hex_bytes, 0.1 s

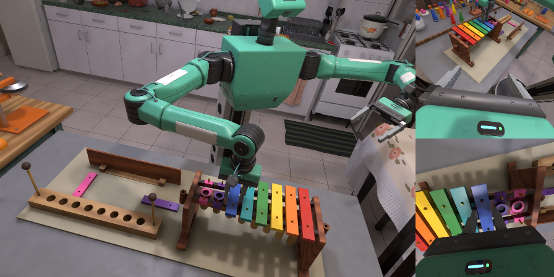R 139 594 519, -1 100 0, -97 -1 23, 35. L 602 453 733, -76 59 -29, -36 0 93, 110. Base. Camera 811, 6 60 80, 100 -10 0

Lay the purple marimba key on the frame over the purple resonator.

7E08AA7A881680E8BFADF800800800800800800000800800800
